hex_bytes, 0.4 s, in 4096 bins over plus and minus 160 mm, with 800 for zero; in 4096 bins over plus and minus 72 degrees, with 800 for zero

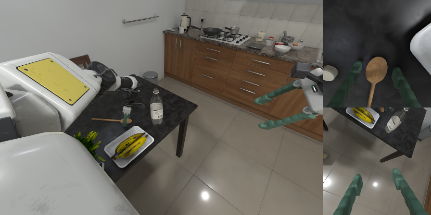R 321 304 325, -32 86 40, 11 -39 91, 70. L -250 726 698, -26 97 2, -10 0 -100, 72. Head 42 41. Camera 745, 0 65 76, 100 0 0

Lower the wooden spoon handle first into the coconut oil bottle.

80080080080080080070280F7FF83380080080080E800800
